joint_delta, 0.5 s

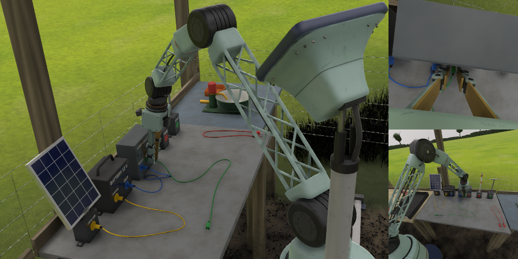R joints 34 41 94 10 37 -42, 775 -468 890, 19 0 -98, 0 -100 0, 26. Torso joints 26. Base. Camera -26 1077 1858, 32 -84 -44, -94 -33 -7

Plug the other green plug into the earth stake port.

R503485505502511486502
